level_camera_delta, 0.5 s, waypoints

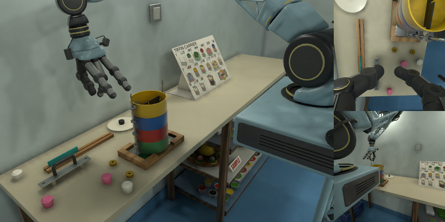R -249 317 809, 10 99 -3, 78 -10 -62, 18, tips 0 -22 176, 30 125 157, 0 19 178, -30 125 157. Base. Camera 592, -2 45 89, 100 4 0

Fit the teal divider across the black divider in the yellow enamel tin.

R420632479500502505499t500500500i500500501m500500500r500500500 B500500500
